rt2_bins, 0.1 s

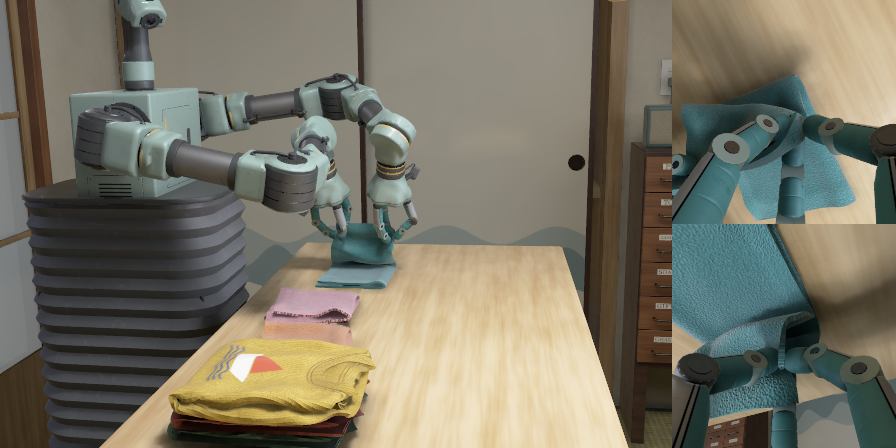R 422 111 910, 14 35 -93, -52 82 23, 3, tips 0 -11 143, 8 4 143, -7 5 143. L 528 103 913, -12 35 -93, 99 2 -12, 14, tips 0 24 144, 10 5 149, -9 3 149. Base. Camera 749 -1613 1290, -19 96 -20, 98 18 -3

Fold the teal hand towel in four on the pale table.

0 128 123 127 134 126 128 243 128 128 128 128 128 128 128 128 128 128 124 127 133 127 128 215 128 128 128 128 128 128 128 128 128 128 128 128
